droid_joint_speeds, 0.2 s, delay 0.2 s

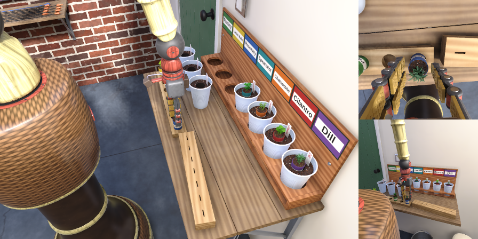R joints 18 25 43 100 0 13 0, 461 -135 78, -1 0 -100, -31 -95 0, 43. Torso joints 419. Base. Camera 169 -741 722, 32 64 -70, 86 -50 -6

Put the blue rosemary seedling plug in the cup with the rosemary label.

[0.00, 0.00, 0.00, 0.00, 0.00, 0.00, 0.00, 0.67, 0.000, 0.000, 0.000, 0.00]
